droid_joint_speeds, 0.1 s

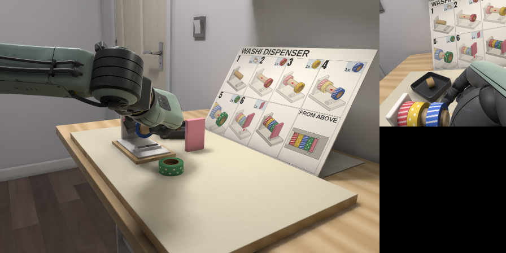R joints 36 -7 94 59 -76 -22, 483 -17 82, 8 76 -65, 100 -10 0, 27, tips 19 24 149, 20 87 150, 8 54 76, -13 51 68. Torso joints 764. Camera 164 -592 263, 59 76 -27, 79 -61 3

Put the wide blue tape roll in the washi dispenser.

[-0.11, -0.04, 0.05, -0.01, 0.09, 0.07, 0.90, -0.006, -0.049, 0.011, -0.010, 0.046, 0.009, 0.000, 0.000, 0.000, 0.000, 0.010, 0.001, 0.000]
